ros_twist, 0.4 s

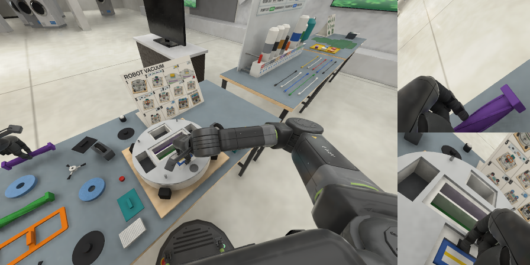R 382 -12 909, 2 0 -100, 87 48 2, 21, tips 15 22 124, 15 71 125, 6 45 62, -10 43 56, -22 42 51. L 544 644 876, 0 0 -100, -86 -50 0, 9, tips 15 -31 124, 15 -65 125, 7 -45 63, -10 -43 56, -22 -41 51. Base. Head -11 46. Camera 93 -13 1377, 65 -14 -75, -20 -98 1

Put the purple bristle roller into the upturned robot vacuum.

right_twist: {linear: {x: -0.002, y: -0.006, z: 0.040}, angular: {x: 0.00, y: 0.00, z: 0.00}}
right_gripper: {position: 0.033}
right_thumb: {thumb_x: 0.000, thumb_y: -0.028, thumb_z: 0.000}
right_index: {index_x: 0.000, index_y: 0.023, index_z: 0.000}
right_middle: {middle_x: 0.000, middle_y: -0.003, middle_z: 0.013}
right_ring: {ring_x: 0.000, ring_y: -0.005, ring_z: 0.011}
right_little: {little_x: -0.001, little_y: -0.002, little_z: 0.006}
left_twist: {linear: {x: -0.029, y: -0.247, z: 0.078}, angular: {x: -0.02, y: 0.05, z: 0.00}}
left_gripper: {position: 0.000}
left_thumb: {thumb_x: 0.000, thumb_y: 0.000, thumb_z: 0.000}
left_index: {index_x: 0.000, index_y: 0.000, index_z: 0.000}
left_middle: {middle_x: 0.000, middle_y: 0.000, middle_z: 0.000}
left_ring: {ring_x: 0.000, ring_y: 0.000, ring_z: 0.000}
left_little: {little_x: 0.000, little_y: 0.000, little_z: 0.000}
cmd_vel: {linear: {x: 0.000, y: 0.000}, angular: {z: 0.000}}
head: {pan: 0.00, tilt: 0.00}
